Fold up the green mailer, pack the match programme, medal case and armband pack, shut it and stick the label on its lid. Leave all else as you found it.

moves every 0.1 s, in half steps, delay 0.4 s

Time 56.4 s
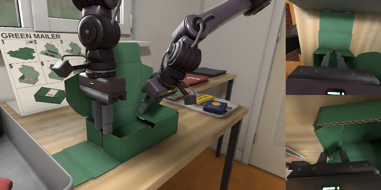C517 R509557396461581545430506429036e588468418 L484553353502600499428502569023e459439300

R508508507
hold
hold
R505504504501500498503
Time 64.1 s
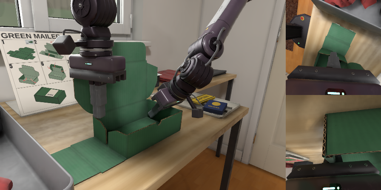C517 R517563405453576546430500429009e590456423 L482542349502600498408502539000e456435292

R521504523e520498504 L493506491500462500500
Re504504500 L492510493500464500500
L490516492500464500500
L491522490500464500500
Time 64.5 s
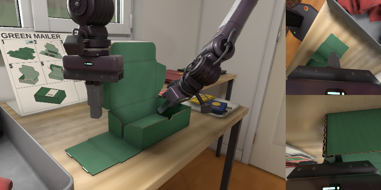C517 R525563413453575546431500428009e599453426 L481542347501600499401501511000e455436288

L491524490499464502500
L491524490499462502500
L491524490502462501500e501516492
L491524490502464501500e501512496
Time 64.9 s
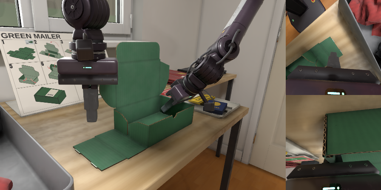C517 R527563415452575545431500428009e601453426 L479545346502600499402501482000e455440286

L490524492500464500500
L490526492500464500500
L490524492501462503500
L491522490501464503500
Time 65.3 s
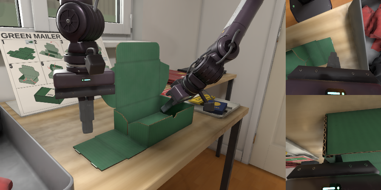C517 R527563415452575545431500428009e601453426 L477550344501600500411501454000e455443284

L497514492500480500500
hold
hold
hold
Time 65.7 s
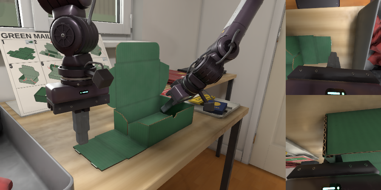C517 R527563415452576545431500428009e601453426 L474556342500600500428500431000e456447282

L497512501
L495524502
L496530500
L496530500
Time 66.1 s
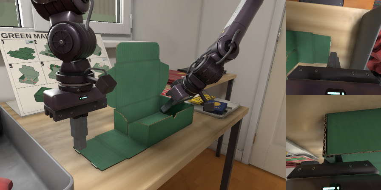C517 R527563415452575545431500428009e601453426 L474557342500600500432500427000e456448282

L498530499
L501526498
L502514501
L505504504
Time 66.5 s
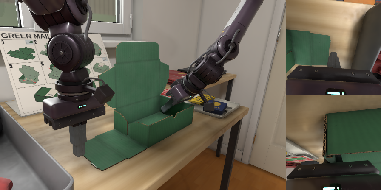C517 R527563415452576545431500428009e601453426 L472563342500600500432500427000e457451283

L511502511
L517502517e504502521
L515502512
hold
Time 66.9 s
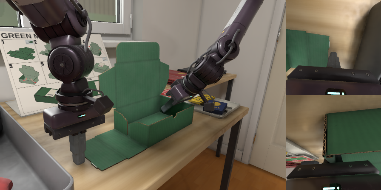C517 R527563415452575545431500428009e601453426 L472567342500600500432500427000e458453284

L509494506
L509484506
L508474507
L510470508
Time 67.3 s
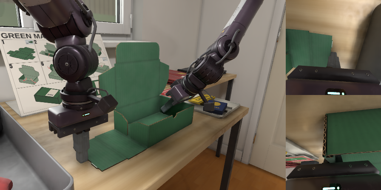C517 R527563415452576545431500427009e601453426 L474567344500600499432499427000e458453286

L513468511
L516468513
L520470519
L523472522
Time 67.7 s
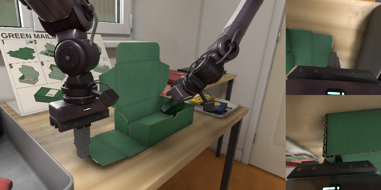C517 R527563415453576545431500428009e601453426 L474563345500600499432499427000e457451286

L525474525
L528480526e504492523
L528486526
L529492529
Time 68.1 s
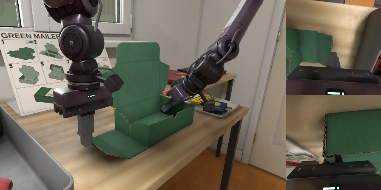C517 R527563415453576545431501428009e601453426 L477556347499600499432499427000e457449287

L528496526
L526498526
L531500530
L534504533
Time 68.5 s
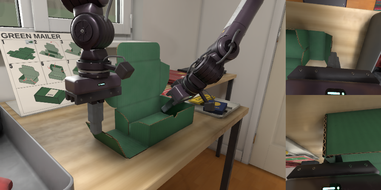C517 R527563415453576545431500428009e601453426 L482553352500600499432499427000e458448292

L532518532
L526532526
L519538518e520520530
L513540511e518518524
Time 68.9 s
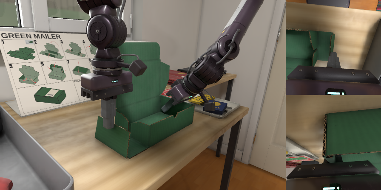C517 R527563415453576545431500427009e601453426 L488553359500600500431500427000e461450299

L507538505
L503528499
L496496494
L492464488
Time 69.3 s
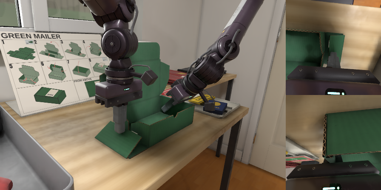C517 R527563415452575545431500427009e601453426 L493561364500600500431500427000e466455306

R499502497 L492446488
L495446491
L497466497
hold
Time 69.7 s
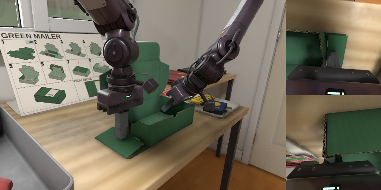C517 R527563415452576545431500427009e601453426 L493560363500600500431500427000e465455305

L499498497
hold
hold
L497484503507500503540e492484493
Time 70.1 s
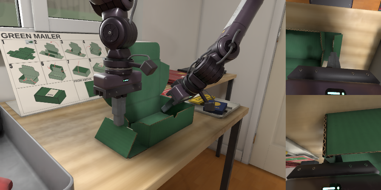C517 R527563415452575545431500427009e601453426 L492553362500600500431500427000e463451303

L492468510517500507540
L491462512519500507540
L490464513521500506540
L483470517526498506540
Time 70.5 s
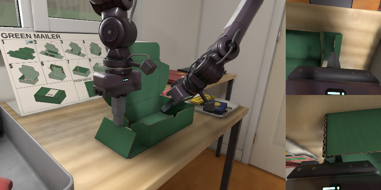C517 R527563415452575545431500427009e601453426 L491551363499600502432501427000e462450302

L477480519529498507540
L480492518528498511540
L484502513523496511540
L491502505514496508538
